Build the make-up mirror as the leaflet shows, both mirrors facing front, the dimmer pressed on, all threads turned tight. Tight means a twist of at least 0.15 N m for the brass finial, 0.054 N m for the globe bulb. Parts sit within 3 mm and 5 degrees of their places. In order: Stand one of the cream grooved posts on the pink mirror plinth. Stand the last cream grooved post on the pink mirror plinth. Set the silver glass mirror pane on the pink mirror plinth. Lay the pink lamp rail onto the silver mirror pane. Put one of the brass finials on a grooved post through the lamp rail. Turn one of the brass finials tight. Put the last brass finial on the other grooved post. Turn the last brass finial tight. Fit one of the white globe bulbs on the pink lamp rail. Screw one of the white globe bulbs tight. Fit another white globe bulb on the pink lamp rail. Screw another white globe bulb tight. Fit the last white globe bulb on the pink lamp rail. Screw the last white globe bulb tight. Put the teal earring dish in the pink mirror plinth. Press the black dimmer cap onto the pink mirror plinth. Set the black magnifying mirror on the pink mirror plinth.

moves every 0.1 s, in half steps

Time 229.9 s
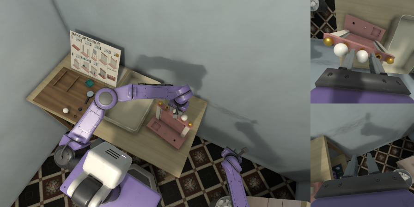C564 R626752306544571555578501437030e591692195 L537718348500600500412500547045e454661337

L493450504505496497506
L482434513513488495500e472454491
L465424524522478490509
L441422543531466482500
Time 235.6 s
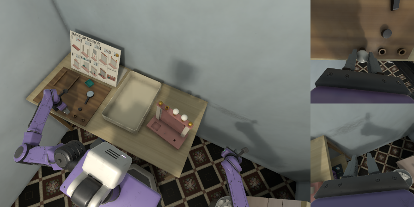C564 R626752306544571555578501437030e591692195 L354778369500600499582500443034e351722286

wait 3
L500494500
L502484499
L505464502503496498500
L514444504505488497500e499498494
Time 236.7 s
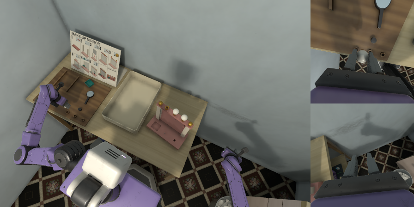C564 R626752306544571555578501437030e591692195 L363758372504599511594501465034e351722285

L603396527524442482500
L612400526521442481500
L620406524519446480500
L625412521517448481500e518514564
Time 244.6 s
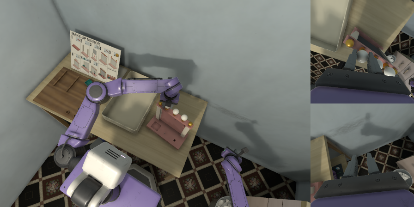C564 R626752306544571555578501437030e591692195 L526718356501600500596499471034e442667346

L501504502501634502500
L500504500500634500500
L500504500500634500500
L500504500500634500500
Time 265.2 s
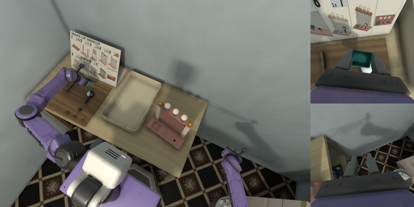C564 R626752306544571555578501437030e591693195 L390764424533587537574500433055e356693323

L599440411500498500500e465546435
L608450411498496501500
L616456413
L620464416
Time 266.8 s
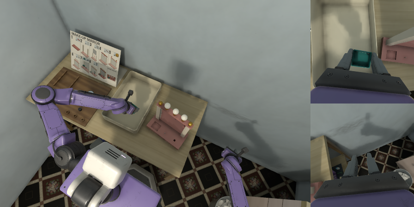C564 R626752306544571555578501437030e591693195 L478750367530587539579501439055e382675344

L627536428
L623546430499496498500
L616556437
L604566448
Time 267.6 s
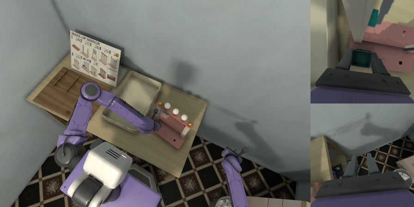C564 R626752306544571555578501437030e591693195 L513769349529587540581500441055e428681353

L510526501
L503516501
hold
L500504500
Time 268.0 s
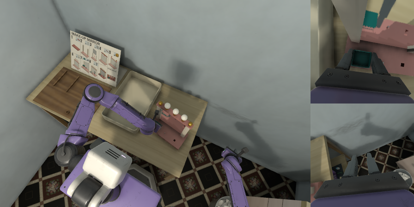C564 R626752306544571555578501437030e591693195 L514773349529587540581500441055e430683353

hold
hold
L499502503
L499506503502500499500
L499510503
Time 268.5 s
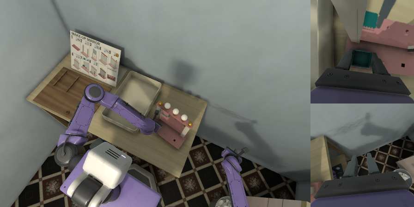C564 R626752306544571555578501437030e591693195 L514773349529587540581500441055e430684353

L498512501
L498512501
L500512500
L500512500
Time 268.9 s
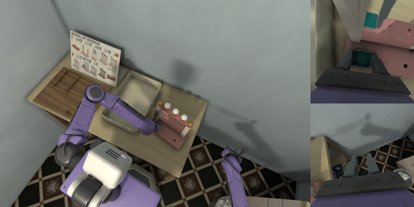C564 R626752306544571555578501437030e591693195 L514776349530587540581500441055e430685353

L500514500
L500514500
hold
L500500500
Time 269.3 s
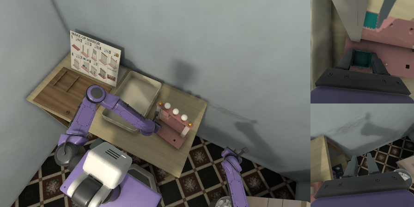C564 R626752306544571555578501437030e591693195 L514777349530587540581500441055e431686353

hold
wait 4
L500500500500500500513
hold
hold
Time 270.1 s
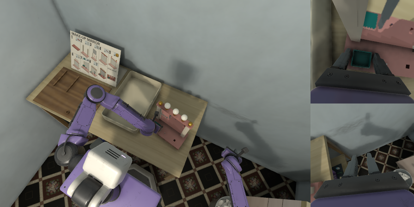C564 R626752306544571555578501437030e591693195 L514777349530587540581500441068e431686353

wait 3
L500492500
L497482499500498500497
L488464495498494501500
L474450492495488503495
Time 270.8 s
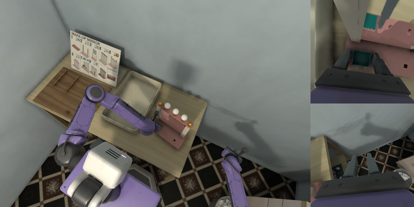C564 R626752306544571555578501437030e591693195 L513775349529587540581500442065e430685353

L451434491491476505500
L429426492488464507495
L402426501485448506500
L380432508484436509500
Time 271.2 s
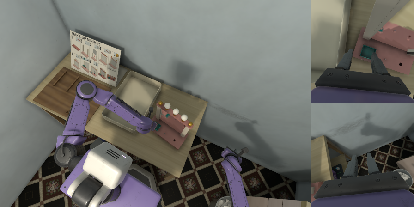C564 R626752306544571555578501437030e591693195 L503762348519590539591499458055e421677353

L364444520485428511500
L356454526486426512500
L351466534489424513500
L348474536492424514500
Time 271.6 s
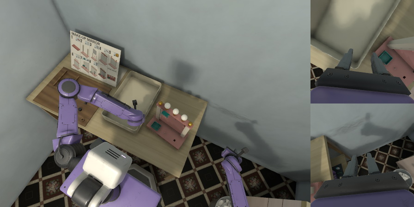C564 R626752306544571555578501437030e591693195 L478753352498594535600502501055e404672351

L346482537497424515500
L346488537500426516500
L345494535504428516500
L344500533507432517500
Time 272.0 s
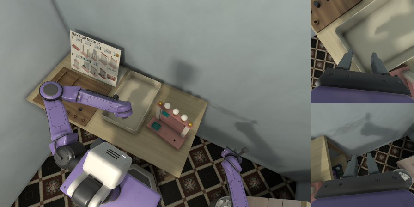C564 R626752306544571555578501437030e591693195 L452751358476593528590510543055e386672345

L345506531511434519500
L346510528512436521500
L345514526515438522500
L346518525516440521500
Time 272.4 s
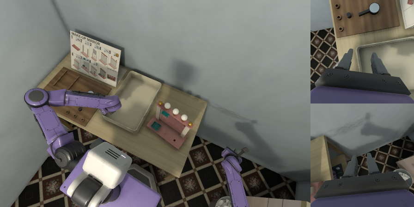C564 R626752306544571555578501437030e591693195 L425752363457588520565514575055e371676337

L346524525519442521500
L349530526522444522500
L354538530523448524500
L363544534523452524500
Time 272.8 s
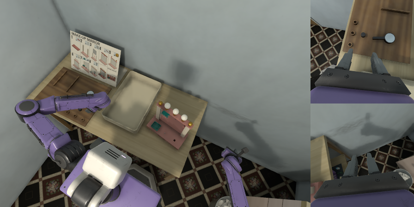C564 R626752306544571555578501437030e591693195 L399757368442580513535510593055e359687327

L382546535521458520500
L401544533517466518500
L429536529515474514500
L451528523510484510500
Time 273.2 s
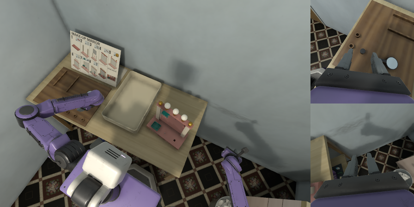C564 R626752306544571555578501437030e591693195 L381765374431572506512503599055e357691325

L477516516506492506500
hold
hold
hold
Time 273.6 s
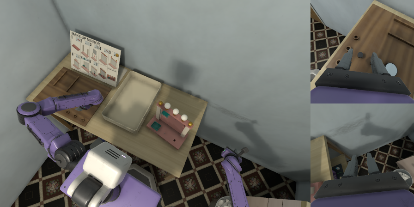C564 R626752306544571555578501437030e591693195 L378767376429570506508500600055e359689327

L496506500
L493514499
L487528498
L484538500502498499500
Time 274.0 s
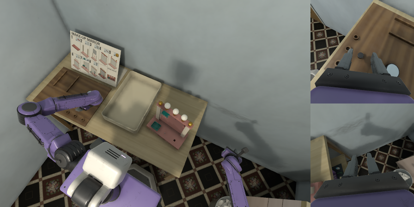C564 R626752306544571555578501437030e591693195 L377770376429570506508500600055e359689327

L481546499
L481548499
L481544499
L484538500
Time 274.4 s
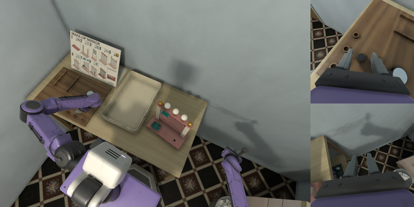C564 R626752306544571555578501437030e591693195 L374777376429571505507500600055e361689329

L488528500
L493520499
hold
hold
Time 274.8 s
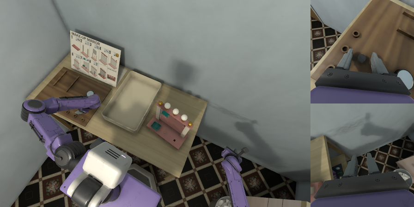C564 R626752306544571555578501437030e591693195 L372781376429571506507500600055e362689330

hold
L500500500500500500460
L500500500500500500460
L500500500500500500463
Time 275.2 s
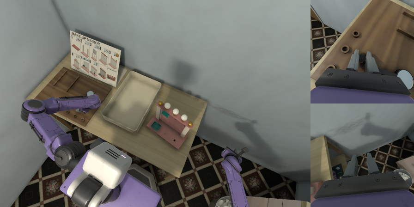C564 R626752306544571555578501437030e591693195 L372782376429571506507500600023e362689330

hold
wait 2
L500492500
L500482500
L507464501499504498500
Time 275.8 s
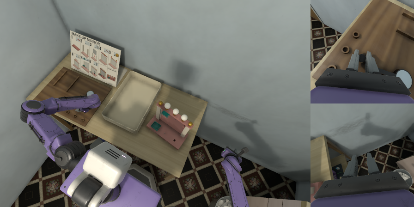C564 R626752306544571555578501437030e591693195 L372780376430571506508500600023e361689329

L520446498498508497500
L544430496496516493500
L568422494493524492500
L599422492491534489500
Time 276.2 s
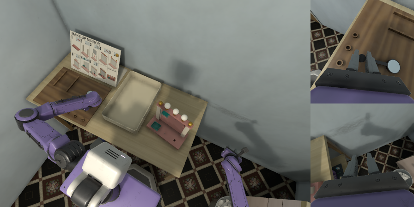C564 R626752306544571555578501437030e591693195 L378770375433574510516501599023e356695322

L621428491489540485500
L641440489488546484500
L648452485488548484500
L654464479489550485500
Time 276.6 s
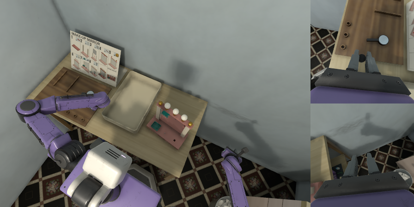C564 R626752306544571555578501437030e591693195 L401758374444580522541504591023e361685328

L656472476491552484500
L660478474492552486500
L662484470494554485500
L663488467496554489500
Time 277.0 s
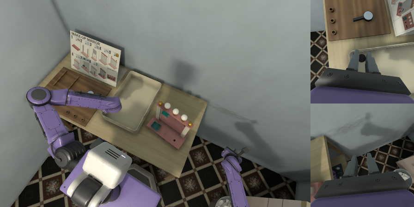C564 R626752306544571555578501437030e591693195 L432753369460585535570504571023e375674339

L663492463498554488500
L661496459499554489500
L660498457501556490500
L659502456503556494500
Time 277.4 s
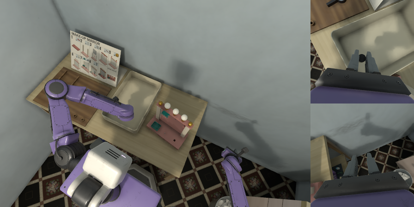C564 R626752306544571555578501437030e591693195 L459752362477586545589500545023e394670348

L660506453505556493500
L659512449508556493500
L658514447510558494500
L656520443512558498500
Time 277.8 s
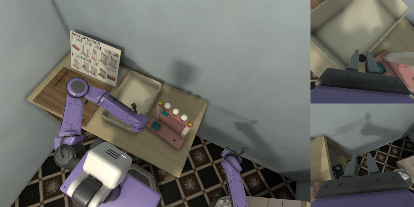C564 R626752306544571555578501437030e591693195 L486754354496584554599496513023e416669351

L654524443514558497500
L650532440517558497500
L646540440520556498500
L635548442521554500500
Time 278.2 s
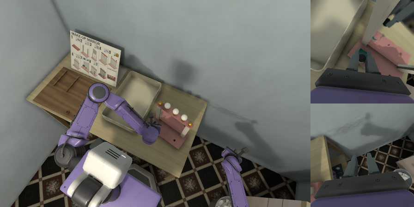C564 R626752306544571555578501437030e591693195 L512760344515577561598497479023e439672348

L618554449519548501500
L591554458516540500500
L564550471512528498500
L538540481508518498500
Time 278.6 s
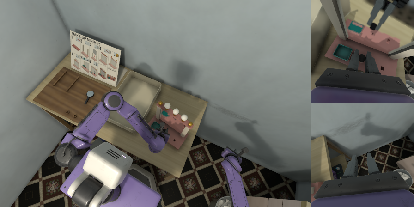C564 R626752306544571555578501437030e591693195 L527769338529571564591500458023e455679342

L517530490
L506518494
L501510497
hold
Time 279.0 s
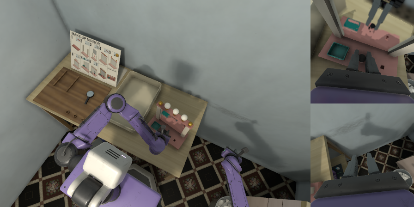C564 R626752306544571555578501437030e591693195 L529772337531571564590501456023e457682341

hold
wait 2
L497504499
L497510499
L497514499
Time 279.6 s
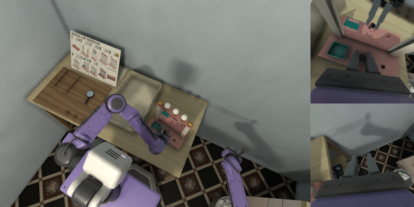C564 R626752306544571555578501437030e591693195 L528773337531571564590501456023e458683341

L500514500
L500512500
L500512500
L499512498
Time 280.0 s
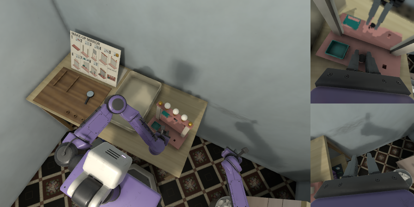C564 R626752306544571555578501437030e591693195 L528775337531571564590501456023e458684341

L500514500
hold
hold
L500500500
hold
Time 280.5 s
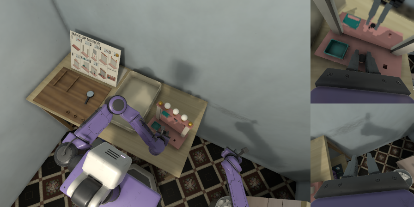C564 R626752306544571555578501437030e591693195 L528776337531570564590500456023e459685341

hold
L498500501
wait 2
L500504500
L500506500
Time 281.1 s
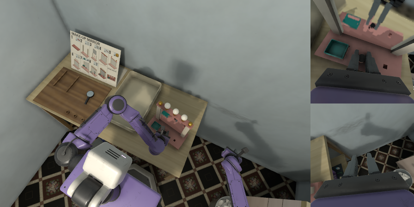C564 R626752306544571555578501437030e591693195 L528776337531571564590500456023e458685341

L500508500
L500512500
L500514500
L498516501
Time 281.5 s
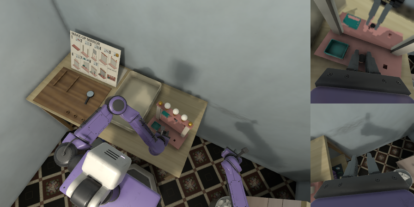C564 R626752305544571555578501437030e591693195 L528776337531570564590500456023e459686341

hold
L498516501
hold
hold
L498508501
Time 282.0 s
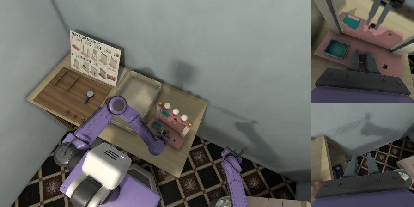C564 R626752305544571555578501437030e591693195 L528776337531570564590500456023e459686341

L498500501
hold
hold
hold
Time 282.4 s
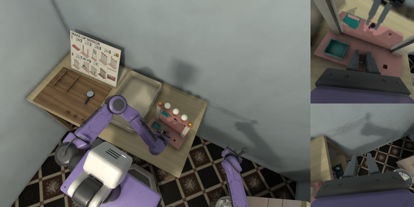C564 R626752306544571555578501437030e591693195 L528776337531571564590500456023e458686341

L498498501
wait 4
L500500500500500500500
hold
hold
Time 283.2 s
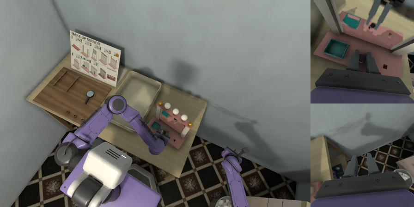C564 R626752306544571555578501437030e591693195 L528776337531571563590499456023e458686341

hold
L498500501500500500519
hold
hold
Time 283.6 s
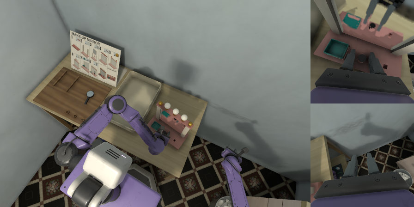C564 R626752306544571555578501437030e591693195 L528776337531571563590499456042e458686341

hold
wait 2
L499490498501500502500
L497478499
L489460501497500502500
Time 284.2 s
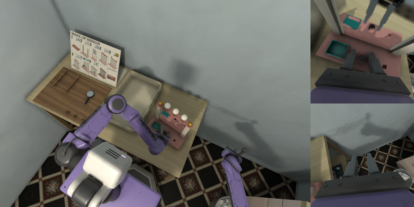C564 R626752306544571555578501437030e591693195 L528774337531571564590500456042e458685341

L477446508492500502500
L455434521486500503500
L431430532481498506500
L402434546473498509500
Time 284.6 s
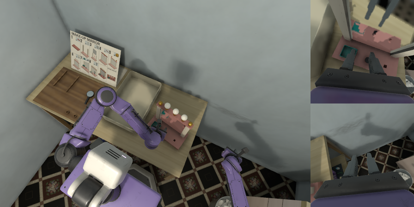C564 R626752306544571555578501437030e591693195 L520763340529577557590499456042e447677346

L384442555468496509500
L370456562465496511500
L365466565465496511500
L361476567465496511500
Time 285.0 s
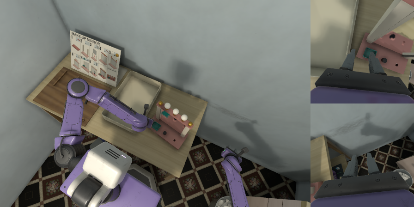C564 R626752306544571555578501437030e591693195 L497755351523588540591495459042e416672352

L360482566465496511500
L360486566466496513500
L358490567466496513500
L357494568466496513500
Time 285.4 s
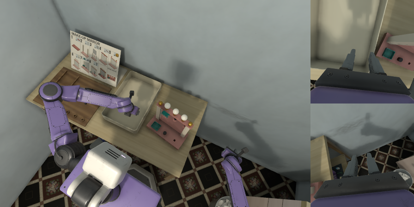C564 R626752306544571555578501437030e591693195 L473752363517596522592493462042e387674346

L357498568466494513500
L356502566467494514500
L356504566467496514500
L356508566467496514500
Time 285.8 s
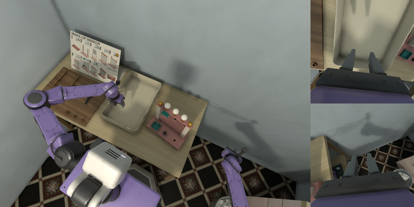C564 R626752306544571555578501437030e591693195 L451752373510599505593492465042e371679337

L356510566467496514500
L355516564466496517500
L354518562466496517500
L354522562466496517500
